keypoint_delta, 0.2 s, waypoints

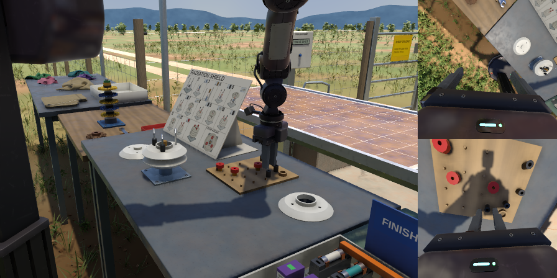R 178 386 933, 0 100 0, 71 0 71, 24. L -526 -4 1223, 0 100 0, 94 0 -34, 110. Base. Camera 440, 0 32 95, 100 0 0

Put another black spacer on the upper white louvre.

R500514498502500502502499502 L500500500500500500500500500 B500500500
